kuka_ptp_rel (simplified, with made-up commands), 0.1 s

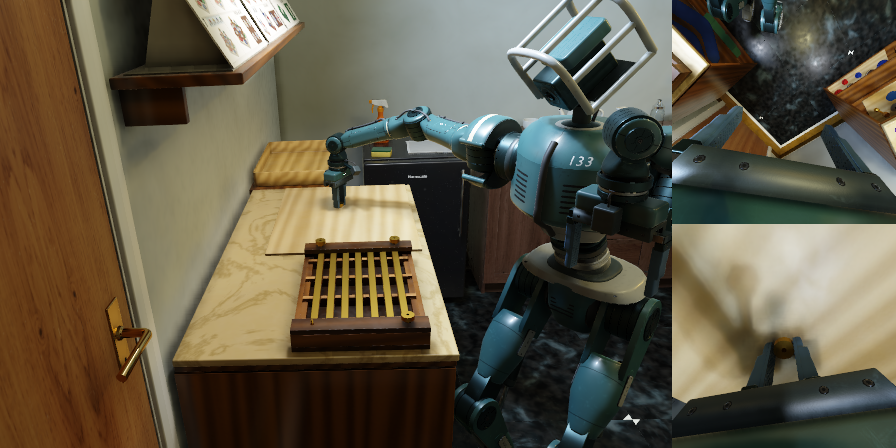R joints 81 108 -109 48 111 -72 8, 80 -796 24, 0 0 -100, 95 31 0, 26. L joints 122 57 -94 102 -68 108 -132, 410 281 300, -1 0 -100, 0 100 0, 110. Torso joints 377. Base. Camera 1166 618 708, -55 -73 -39, -79 62 -4

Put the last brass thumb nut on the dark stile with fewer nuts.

R: PTP_REL {A1 -1.66, A2 0.92, A3 4.51, A4 0.76, A5 -1.77, A6 -2.47, A7 0.56}
R: GRIP(0.5)
L: PTP_REL {A1 0.00, A2 -0.05, A3 0.00, A4 -0.03, A5 0.01, A6 0.01, A7 0.02}
